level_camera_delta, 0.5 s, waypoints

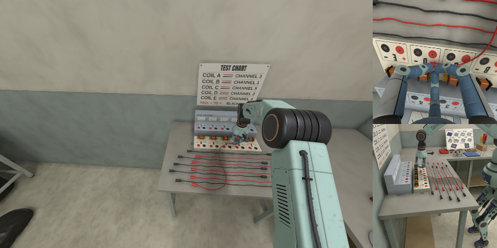R 327 616 536, 8 100 3, -89 5 46, 5, tips 0 -13 143, 7 4 140, -9 5 141. Base. Camera 691, 0 66 75, 100 0 0

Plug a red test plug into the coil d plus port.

R484487495496448458521t500492504i511506506m491505506 B500500500
